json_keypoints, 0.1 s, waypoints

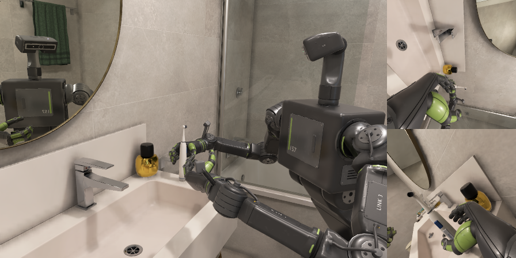R 399 -355 98, 34 92 -18, 94 -33 10, 50, tips 15 15 124, 21 80 125, 4 80 125, -13 80 121, -27 82 109. L 440 -13 213, -43 -82 37, -64 57 52, 50, tips 15 -14 125, 24 -79 125, 6 -79 125, -10 -40 66, -22 -39 59. Camera 733 794 509, -30 -92 -24, -95 31 2
{"right": {"points": [357.2, -465.2, 119.6, 365.7, -343.1, 94.3, 431.4, -366.2, 101.4], "thumb": [15.1, 14.6, 124.1], "index": [21.2, 79.8, 125.2], "middle": [4.0, 79.5, 125.1], "ring": [-12.5, 79.7, 121.3], "little": [-27.3, 82.3, 109.1]}, "left": {"points": [492.0, 85.2, 168.0, 418.1, 6.5, 231.0, 462.5, -33.2, 194.9], "thumb": [14.9, -14.4, 124.5], "index": [24.1, -78.9, 125.3], "middle": [6.2, -79.1, 125.5], "ring": [-9.8, -39.9, 66.1], "little": [-21.6, -38.9, 59.3]}}

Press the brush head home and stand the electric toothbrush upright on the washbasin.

{"right": {"points": [344.0, -500.9, 129.3, 347.4, -376.8, 104.5, 422.9, -403.4, 112.3], "thumb": [15.1, 9.0, 124.1], "index": [21.2, 84.4, 125.3], "middle": [3.9, 85.0, 125.0], "ring": [-12.5, 85.4, 121.3], "little": [-27.4, 87.4, 109.1]}, "left": {"points": [491.0, 84.8, 167.4, 417.4, 6.1, 230.8, 461.9, -33.7, 194.7], "thumb": [15.0, -14.8, 124.5], "index": [24.0, -77.5, 125.3], "middle": [6.2, -78.7, 125.5], "little": [-20.9, -39.8, 58.7]}}
